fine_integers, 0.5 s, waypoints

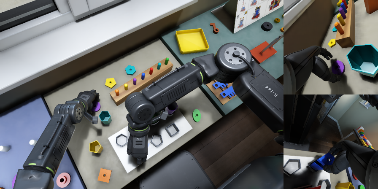R 327 120 893, 0 0 -100, -84 54 0, 36, tips 13 16 104, 20 65 105, 5 64 105, -9 36 47, -18 35 43. L 600 187 803, 0 0 -100, -71 71 0, 58, tips 13 -4 105, 20 -74 105, 6 -74 105, -8 -34 55, -18 -33 50. Base. Camera 300 172 1535, 29 -24 -93, -54 -84 5
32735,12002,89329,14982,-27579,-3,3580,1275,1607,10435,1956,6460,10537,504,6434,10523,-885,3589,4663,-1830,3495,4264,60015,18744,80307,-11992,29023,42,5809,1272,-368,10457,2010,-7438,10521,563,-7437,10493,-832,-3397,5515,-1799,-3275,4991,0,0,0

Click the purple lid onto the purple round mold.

32697,11989,89146,14970,-27596,-9,2060,1375,4007,9735,1857,5214,10323,473,5217,10206,-905,3611,4630,-1785,3495,4327,60008,18714,80326,-11989,29021,49,5777,1294,-403,10453,2007,-7457,10520,560,-7455,10495,-836,-3396,5518,-1780,-3277,5003,0,3,0
